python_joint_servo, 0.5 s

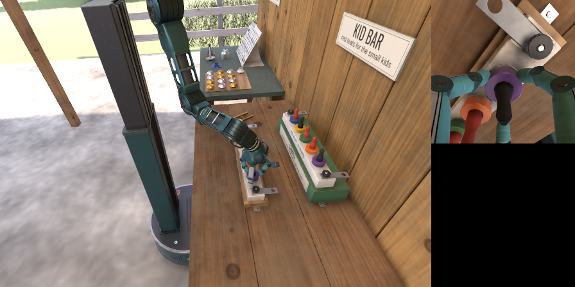R joints 60 12 86 36 -81 116, 339 -314 73, 0 0 -100, -100 -8 0, 42, tips 0 -28 151, 25 15 152, -26 15 151. Torso joints 840. Base. Camera 155 -908 747, 5 77 -64, 99 -11 -5
arm.servo_j([1.039, 0.216, 1.507, 0.625, -1.410, 2.022])
arm.gripper.move(0.042)
arm.move_thumb(0.000, -0.028, 0.151)
arm.move_index(0.025, 0.015, 0.152)
arm.move_middle(-0.026, 0.015, 0.151)
torso.move(0.840)
base.move(0.000, 0.000, 0.000)

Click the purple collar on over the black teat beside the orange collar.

arm.servo_j([1.038, 0.229, 1.402, 0.635, -1.336, 1.968])
arm.gripper.move(0.027)
arm.move_thumb(0.000, 0.010, 0.128)
arm.move_index(-0.023, -0.011, 0.111)
arm.move_middle(0.021, -0.009, 0.113)
